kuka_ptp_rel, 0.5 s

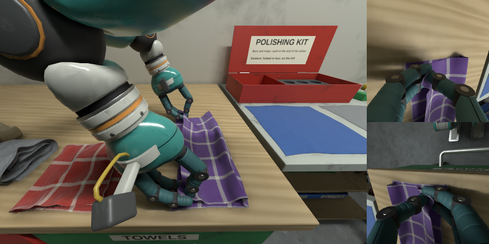R joints 102 13 -99 96 94 -89 11, 312 -4 847, 0 -44 -90, -2 90 -44, 0, tips 0 -6 143, 12 -1 145, -12 3 146. L joints 83 30 -77 60 -77 61 -50, 566 -2 847, 0 -43 -90, 1 -90 43, 0, tips 0 4 145, 12 -2 147, -12 -1 147. Torso joints 480. Base. Head 0 33. Camera 197 0 1055, 84 0 -54, 0 -100 0

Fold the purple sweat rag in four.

R: PTP_REL {A1 -1.83, A2 7.53, A3 2.94, A4 8.46, A5 -5.03, A6 7.94, A7 2.00}
R: GRIP(39.3)
R: SET_thumb({thumb_x 0.0, thumb_y -35.5, thumb_z 10.2})
R: SET_index({index_x 0.0, index_y 37.4, index_z 7.3})
R: SET_middle({middle_x 0.0, middle_y 36.3, middle_z 7.3})
L: PTP_REL {A1 5.39, A2 -3.83, A3 -5.44, A4 -2.81, A5 -4.11, A6 6.13, A7 5.96}
L: GRIP(40.3)
L: SET_thumb({thumb_x 0.0, thumb_y 43.1, thumb_z 11.1})
L: SET_index({index_x 0.0, index_y -42.0, index_z 7.9})
L: SET_middle({middle_x 0.0, middle_y -42.5, middle_z 8.4})
